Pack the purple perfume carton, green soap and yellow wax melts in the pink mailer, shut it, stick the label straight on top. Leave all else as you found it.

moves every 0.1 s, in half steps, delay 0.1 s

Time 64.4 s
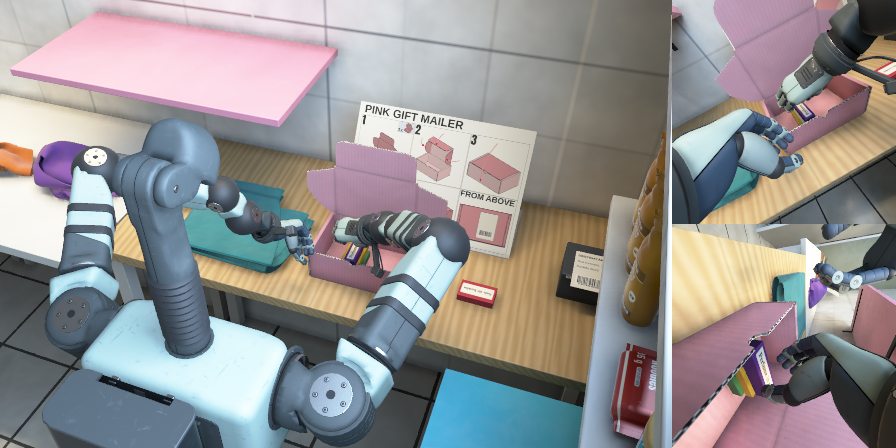C542 R505761533518582555407496536036t512515605i518563605m504563606r490563602e536681442 L478747510539591483468496405019t513476604i517445605m503445605r489445602e388679494

R531444486495512526500
R544456480495516530500e549510461
R551468477495516532500i500501500m500501500r500501500e551520460
R552480475494516533500t500496500i500504500m500505500r500505500
R549488476494518533500t500493500i500508500m500508500r500508500 L498498494
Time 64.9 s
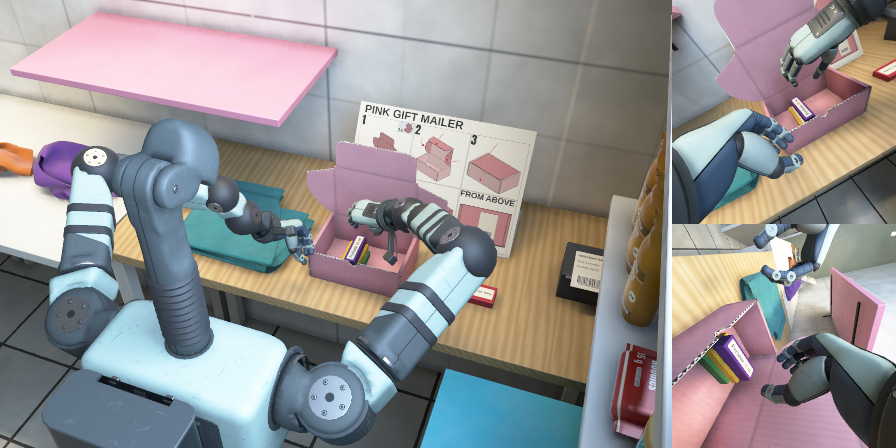C542 R513747529505586551414477547036t512515605i518563605m504563606r490563602e546679432 L478747510539591483468496405019t513476604i517445605m503445605r489445602e387679494

R548492479495518530500t500489500i500510500m500510500r500511500 L492492480501500493500
R546492480495518530500t500488500i500511500m500511500r500511500 L493488471504500488500
R544492480495518530500i500508500m500509500r500508500 L519494494504502488500e500518506
R544498480495518530500r500505500 L551502525503502490500e531528513
R546500486495520530500 L569514539500502496500
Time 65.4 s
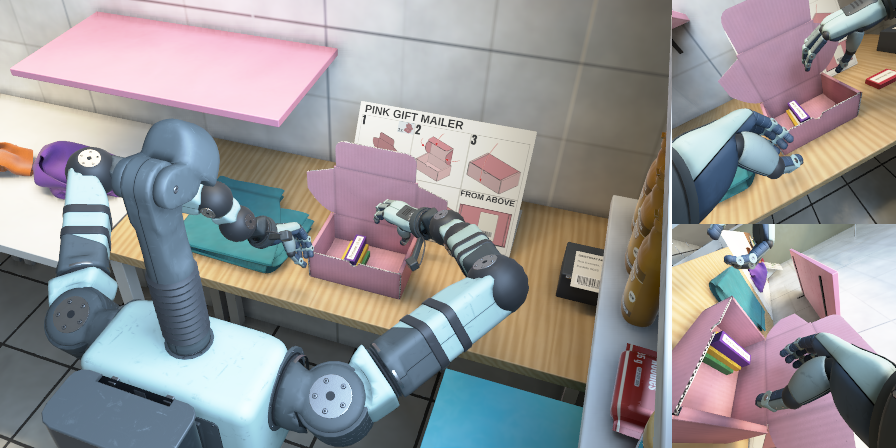C542 R526744523487588546434458562062t512502605i518577606m504577606r489577602e556685422 L479746507545588485467500406019t513476604i517445605m503445605r489445602e386680494

R544500487495520530500 L571520538501504497500
R542496486495520530500 L565522532501506502500
R539496484495520530500 L555520525500504504500
R538496487494520528500 L530512512
R537498490494520528500 L507504501500502500500
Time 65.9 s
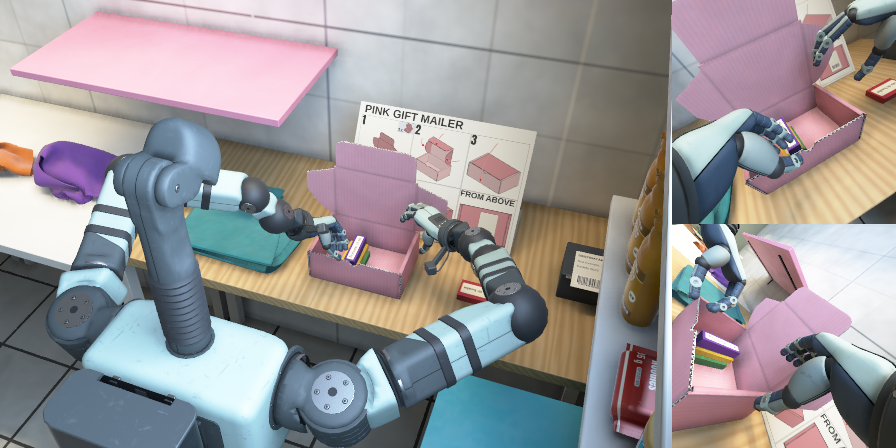C542 R538744519471584546461446574066t512500605i518578606m504579606r489579602e562692414 L498751517544588483464500407019t513476604i517445605m503445605r489445602e402685496

R536498492494520528500
R536498494494520528500
R537500496495520530500 L497498499
R539498500495520530500
R538498502494522528500
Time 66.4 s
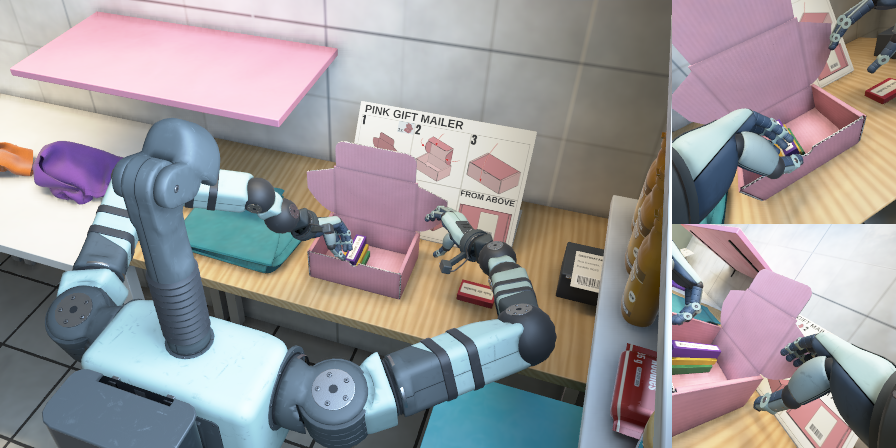C542 R547744518459577548489443582066t512500605i518578606m504579606r489579602e564698409 L499752517544588482463500407019t513476604i517445605m503445605r489445602e403686496

R534498504494522528500
R533496508494520528500
R531496513494520528500
R528496517494522528500
R526496517494522528500
